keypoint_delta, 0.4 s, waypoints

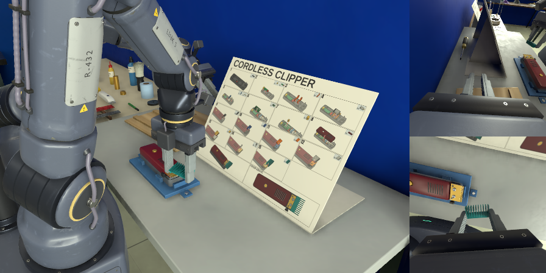R -67 378 603, -4 100 4, 78 6 -62, 50. L 15 338 992, 50 50 -71, -82 0 -58, 16. Base. Camera 469, -1 44 90, 100 3 0

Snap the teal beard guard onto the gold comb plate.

R497499509522500510479501497 L500500500500500499500500499 B500500500
